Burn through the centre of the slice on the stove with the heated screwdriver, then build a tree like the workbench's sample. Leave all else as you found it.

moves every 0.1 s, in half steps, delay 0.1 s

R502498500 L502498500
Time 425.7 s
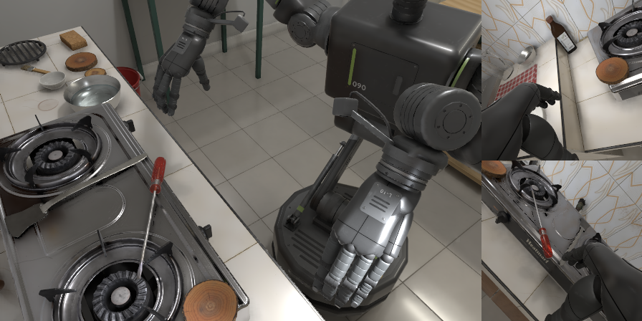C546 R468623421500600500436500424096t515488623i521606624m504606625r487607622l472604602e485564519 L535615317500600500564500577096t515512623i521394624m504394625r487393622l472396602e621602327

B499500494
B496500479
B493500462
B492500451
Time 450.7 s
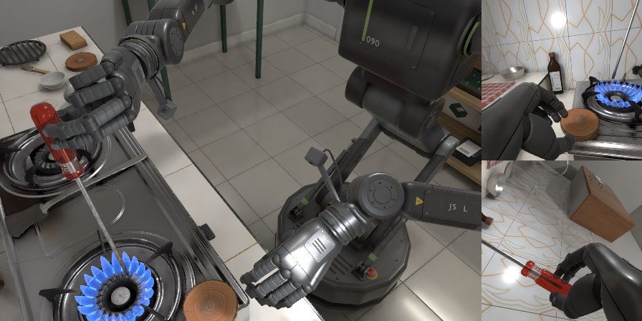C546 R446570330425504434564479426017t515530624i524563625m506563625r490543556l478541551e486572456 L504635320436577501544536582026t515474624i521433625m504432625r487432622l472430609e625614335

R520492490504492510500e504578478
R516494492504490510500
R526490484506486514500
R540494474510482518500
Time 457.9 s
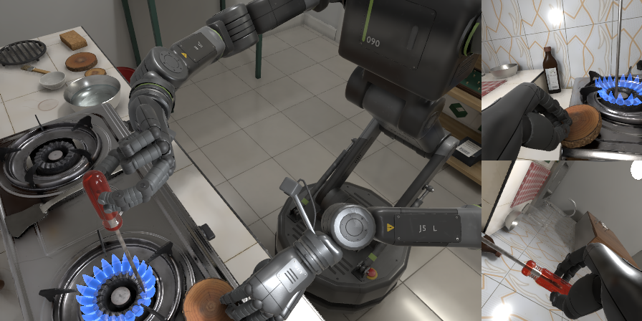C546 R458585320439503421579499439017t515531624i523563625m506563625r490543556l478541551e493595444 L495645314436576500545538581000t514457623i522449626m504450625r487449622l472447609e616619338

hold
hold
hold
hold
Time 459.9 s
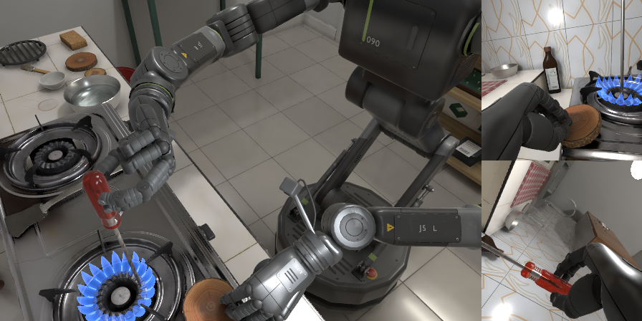C546 R458585320439503421579499439017t514531624i524563625m507563626r490543556l478541551e493595444 L495645314436577500545538581000t514457622i522449626m504450625r487449622l472447609e616619338

hold
hold
Lt500500501
hold
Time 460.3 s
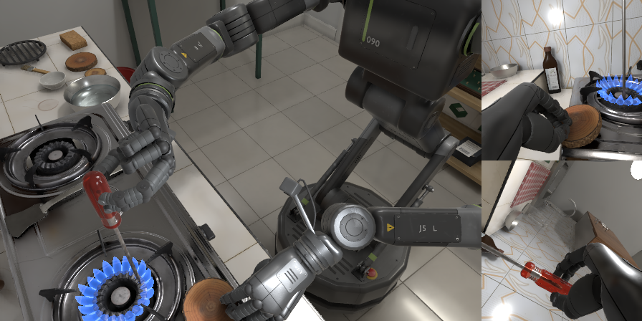C546 R458585320439503421579499439017t514531624i525563625m507564626r490543556l478541551e493595444 L495645314436576500545538581000t514457622i522449626m504451625r487449622l472447609e616619338

Rt503524491i497489497m498486494
Lt500499500
hold
hold
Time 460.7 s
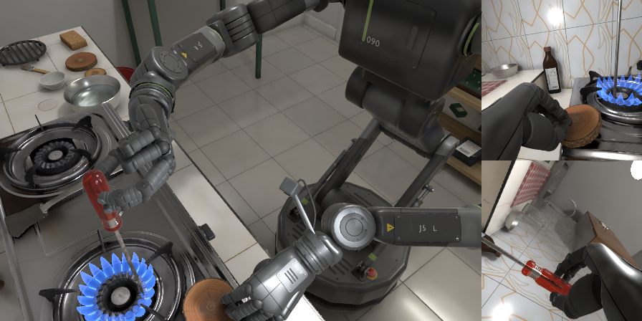C546 R458585320439503421579499439017t516531624i523563626m505563626r490543556l478541551e493595444 L495645314436576500545538581000t514457623i522449626m504450625r487449622l472447609e616619338

Ri499487495m500488494
hold
hold
hold
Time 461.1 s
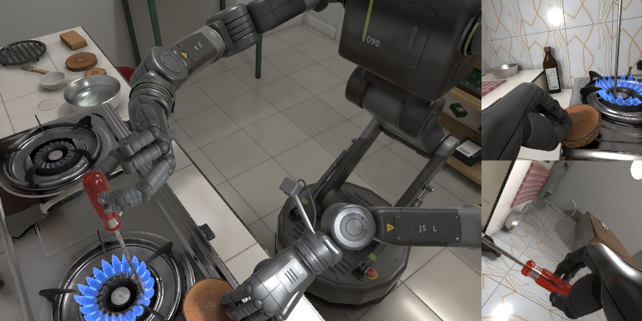C546 R458585320439503421579499439017t515531624i524563625m506563625r490543556l478541551e493595444 L495645314436577500545538581000t514457623i522449626m504450625r487449622l472447609e616619338

hold
hold
hold
hold
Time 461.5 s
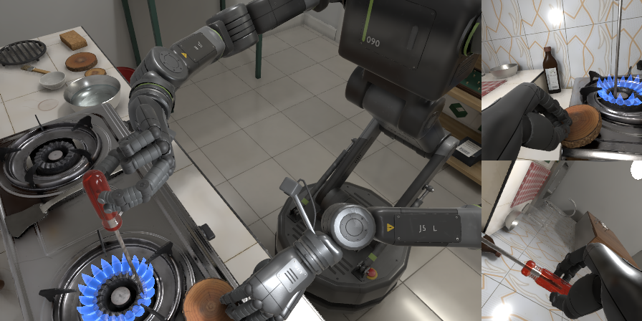C546 R458585320439503421579499439017t515531624i524563625m506563625r490543556l478541551e493595444 L495645314436577500545538581000t514457623i522449626m504450625r487449622l472447609e616619338

hold
hold
hold
hold
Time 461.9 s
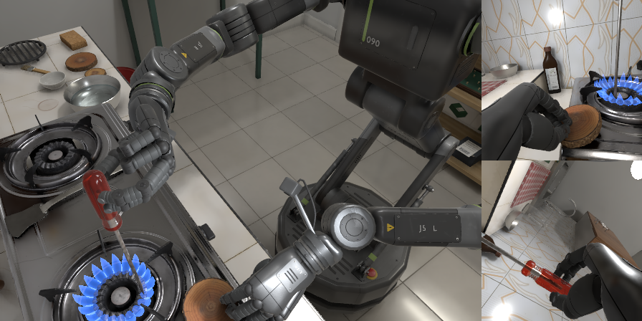C546 R458585320439503421579499439017t515531624i524563625m506563625r490543556l478541551e493595444 L495645314436577500545538581000t514457623i522449626m504450625r487449622l472447609e616619338

hold
hold
hold
hold
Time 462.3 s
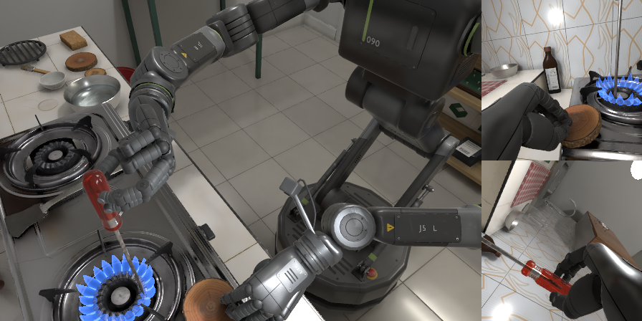C546 R458585320439503421579499439017t515531624i524563625m506563625r490543556l478541551e493595444 L495645314436577500545538581000t514457623i522449626m504450625r487449622l472447609e616619338

hold
hold
hold
hold
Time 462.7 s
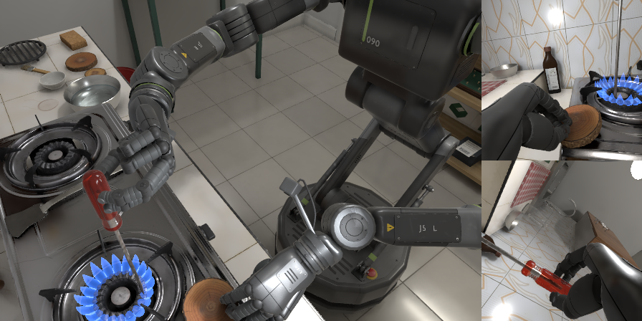C546 R458585320439503421579499439017t515531624i524563625m506563625r490543556l478541551e493595444 L495645314436577500545538581000t514457623i522449626m504450625r487449622l472447609e616619338

hold
hold
hold
hold
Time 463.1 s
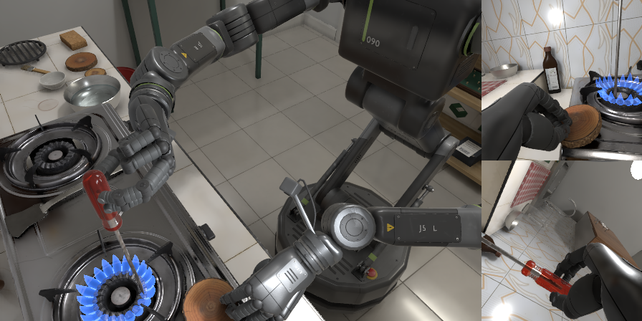C546 R458585320439503421579499439017t515531624i524563625m506563625r490543556l478541551e493595444 L495645314436577500545538581000t514457623i522449626m504450625r487449622l472447609e616619338

hold
hold
hold
hold
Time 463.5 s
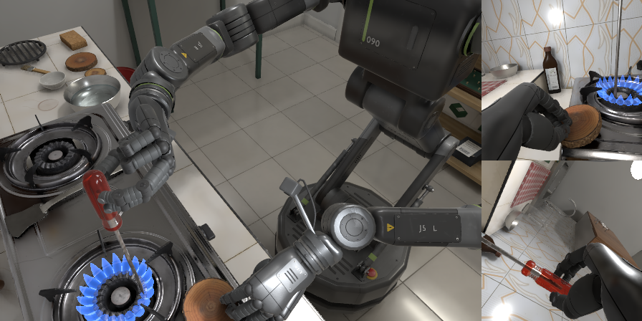C546 R458585320439503421579499439017t515531624i524563625m506563625r490543556l478541551e493595444 L495645314436577500545538581000t514457623i522449626m504450625r487449622l472447609e616619338

hold
hold
hold
hold
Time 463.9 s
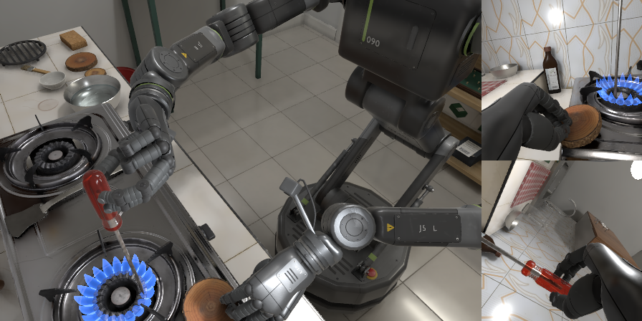C546 R458585320439503421579499439017t515531624i524563625m506563625r490543556l478541551e493595444 L495645314436577500545538581000t514457623i522449626m504450625r487449622l472447609e616619338

hold
hold
hold
hold
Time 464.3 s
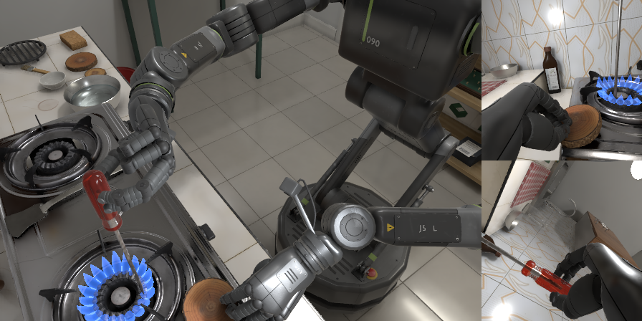C546 R458585320439503421579499439017t515531624i524563625m506563625r490543556l478541551e493595444 L495645314436577500545538581000t514457623i522449626m504450625r487449622l472447609e616619338

hold
hold
hold
hold
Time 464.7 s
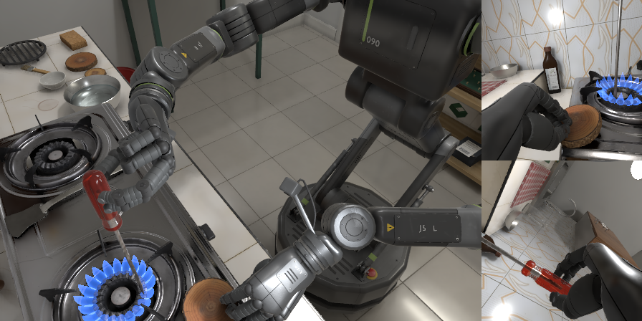C546 R458585320439503421579499439017t515531624i524563625m506563625r490543556l478541551e493595444 L495645314436577500545538581000t514457623i522449626m504450625r487449622l472447609e616619338

hold
hold
Rt501525491m500488495
hold
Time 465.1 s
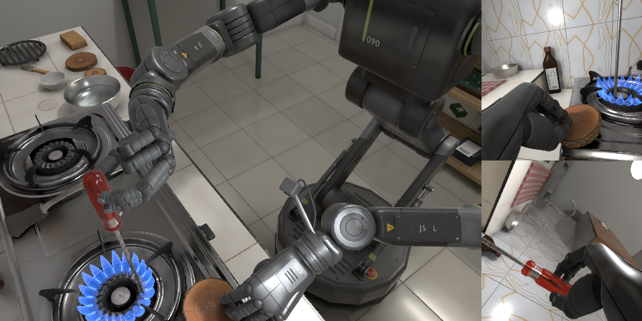C546 R458585320439503421579499439017t515531624i524563625m506563625r490543556l478541551e493595444 L495645314436577500545538581000t514457623i522449626m504450625r487449622l472447609e616619338

hold
hold
hold
hold
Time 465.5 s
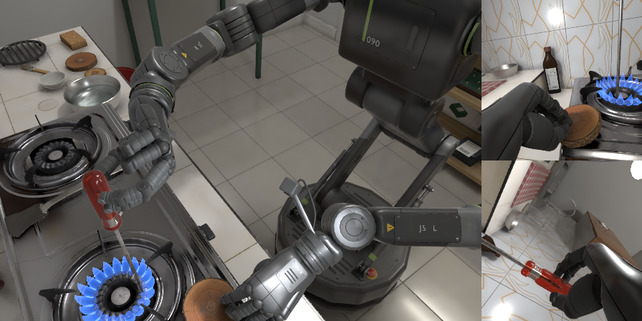C546 R458585320439503421579499439017t515531624i524563625m506563625r490543556l478541551e493595444 L495645314436577500545538581000t514457623i522449626m504450625r487449622l472447609e616619338

hold
hold
hold
hold
